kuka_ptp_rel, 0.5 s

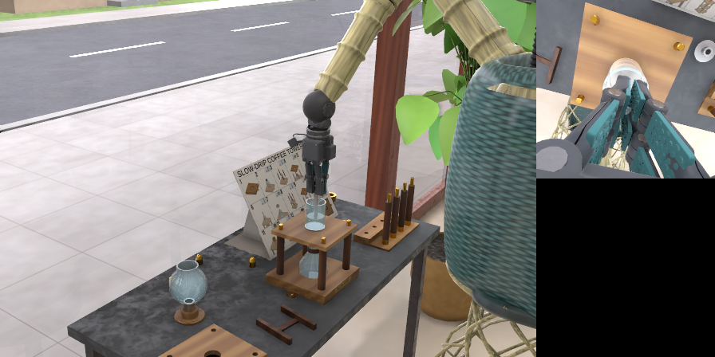R joints 139 16 29 125 -57 -37 69, 582 -88 293, -1 0 -100, -8 -100 0, 4. Torso joints 714. Base. Camera -118 1305 919, 49 -79 -36, -85 -53 1

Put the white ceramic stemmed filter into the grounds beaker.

PTP_REL {A1 -1.92, A2 -1.62, A3 -1.33, A4 -0.33, A5 -1.66, A6 2.62, A7 1.35}
GRIP(0.0)
